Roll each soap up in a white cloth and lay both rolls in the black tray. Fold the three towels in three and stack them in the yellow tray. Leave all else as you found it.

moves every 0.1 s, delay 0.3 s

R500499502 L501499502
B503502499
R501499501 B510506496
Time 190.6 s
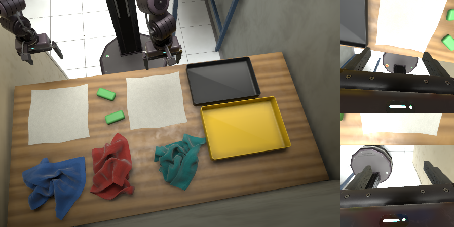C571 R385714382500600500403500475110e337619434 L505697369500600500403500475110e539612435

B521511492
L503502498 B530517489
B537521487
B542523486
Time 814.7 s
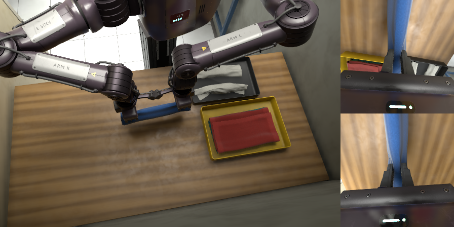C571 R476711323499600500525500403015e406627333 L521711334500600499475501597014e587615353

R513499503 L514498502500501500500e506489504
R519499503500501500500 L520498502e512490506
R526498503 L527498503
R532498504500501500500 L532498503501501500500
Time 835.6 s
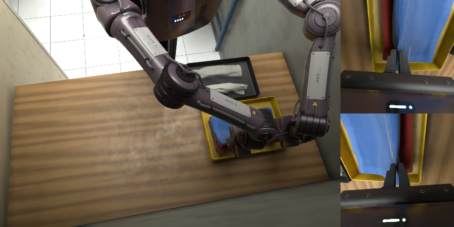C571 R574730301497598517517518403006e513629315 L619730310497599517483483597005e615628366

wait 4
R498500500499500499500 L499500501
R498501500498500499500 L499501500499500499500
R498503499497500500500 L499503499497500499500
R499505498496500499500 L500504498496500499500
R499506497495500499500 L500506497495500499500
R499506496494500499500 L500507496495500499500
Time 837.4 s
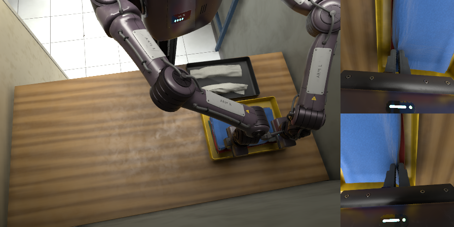C571 R575737298500600501518501402006e511631314 L620737306500600501483499598005e622630371

hold
hold
hold
hold
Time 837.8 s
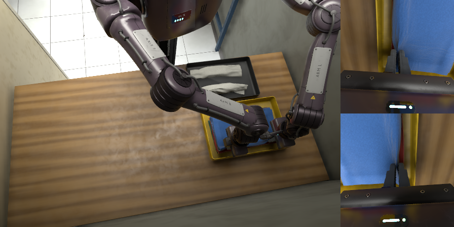C571 R575738298500600499518499402006e511632314 L620738306500600500483500598005e622631371

R499499500
hold
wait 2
R498500500500500500520 L499499501500500500521
hold
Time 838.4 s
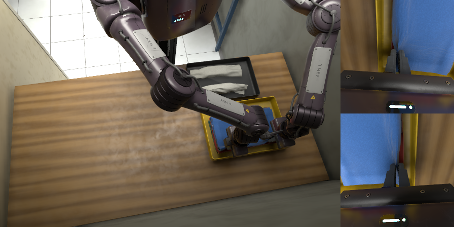C571 R575738298500600499518499402006e511632314 L620738306500600500483500598005e622631371

hold
hold
hold
hold
hold
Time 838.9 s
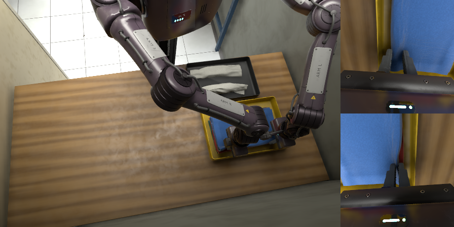C571 R575738298500600500518500402014e511632314 L620738306500600500483500598026e622631371

hold
hold
R499499501
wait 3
R498496501 L498496501
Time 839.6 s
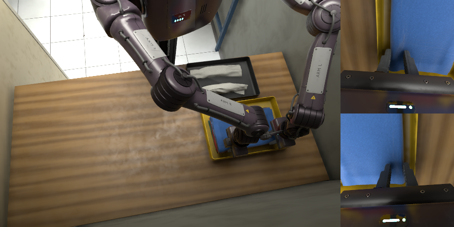C571 R575738298500600499518499402026e511632314 L620738306500600500483500598026e622631371

R498493501 L498493501
R497488502 L498488502
R497484505 L498483504
R497480507 L498480506
R496478509 L497479508500500501500
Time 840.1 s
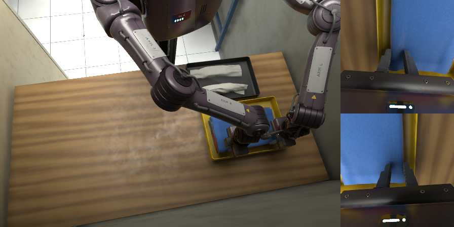C571 R575736298500600499517499402026e510630314 L620736306500600500483500598026e623629372

R497478511 L497478509e506486507
R496480512 L497479510
R496482511 L497481510
R496484510501501500500e500489501 L497484508
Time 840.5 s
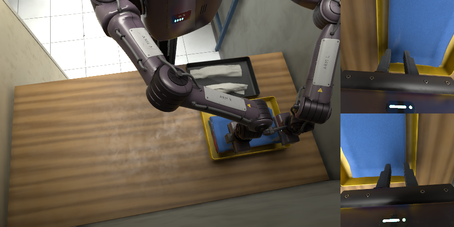C571 R574727301500600499518499402026e507624312 L619727308499600499483500598026e627623376

R498488507e502492502 L497488506
R498493504500500500500 L498493504
R498497503
L498498501
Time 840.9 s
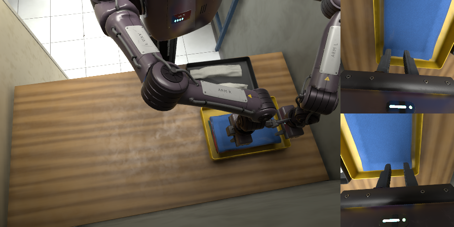C571 R574720305500600500517500401026e505619311 L618720312499600499483500598026e629619380

hold
L499499501
hold
hold
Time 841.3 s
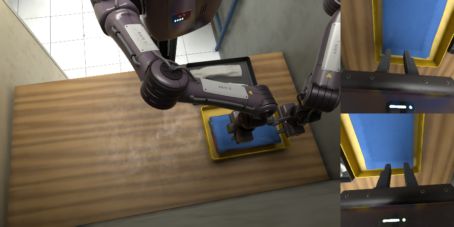C571 R574719306500600500517500401026e505619311 L618719313499600500483500598026e629619380

R493498501500500500540 L498498501500500499540
R487496502500500500540 L498496501500500499540
R478493503500499500540 L497492502500500500540
R468491504500499500540 L497489503500499500540
R461489506500499500540 L497488504500499500540
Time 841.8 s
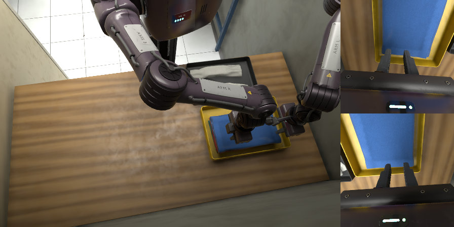C571 R571718306500600500517500401028e503618310 L618718313500600500483500598026e629618380

R456488507500499500540 L497486504500499500540
R455487507500499500539 L497485504500499500540
R455488507e460489493 L497486504500499500540
R455488507e460489496 L498486504500499500540
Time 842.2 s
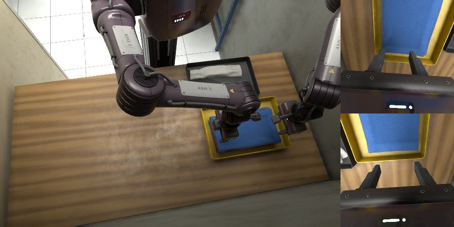C571 R558714308500600500518500402078e492616305 L618714314500600500482500598057e630617382

R455488507501499500500e460492499 L498486504500500499540
R455488507 L497486504501499499537
R455487506 L497486504
R455488506500499501500 L497486504e499491502
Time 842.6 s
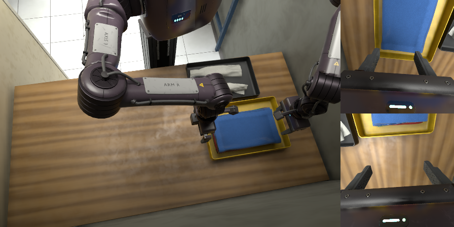C571 R536708312501600500520500402110e468610303 L617707315500600500480500598087e631613384

R456488507 L498486504e498489501
R461489507500499501500 L498487503500499500500e497489500
R467491506 L498490504e497491500
R476493504 L499493503e497495498
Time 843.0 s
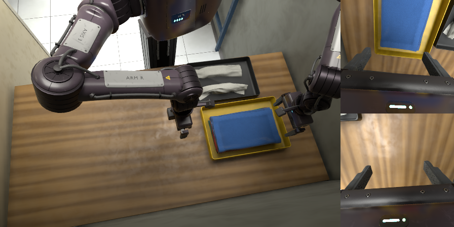C571 R516703315500600500521500402110e447608306 L616701316501600500479500598110e631609386

R486496503 L500495502
R494498502
R498499501500500500500
hold
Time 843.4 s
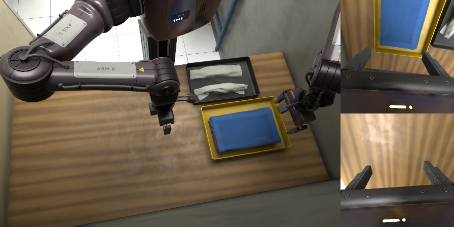C571 R505700317500600500521500402110e436608311 L616698317501600500479500598110e631606387

hold
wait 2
R501499501
hold
hold
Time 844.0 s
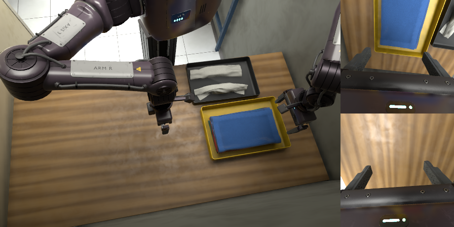C571 R505700317500600500521500402110e435609311 L616698317501600500479500598110e631606387

R500500501
hold
hold
hold
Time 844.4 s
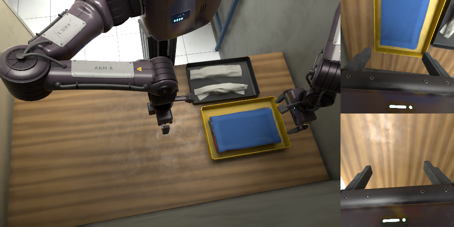C571 R505700317500600500521500402110e435608311 L616698317501600500479500598110e631606387

hold
hold
hold
hold
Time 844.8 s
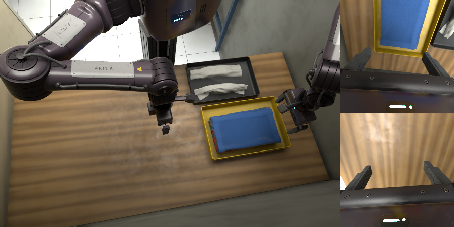C571 R505700317500600500521500402110e435608311 L616698317501600500479500598110e631606387

hold
hold
hold
hold
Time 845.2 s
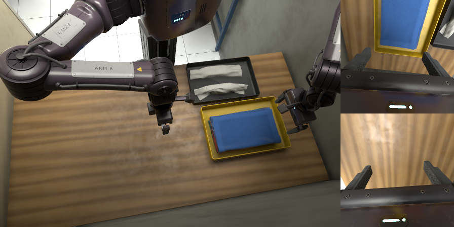C571 R505700317500600500521500402110e435608311 L616698317501600500479500598110e631606387

done
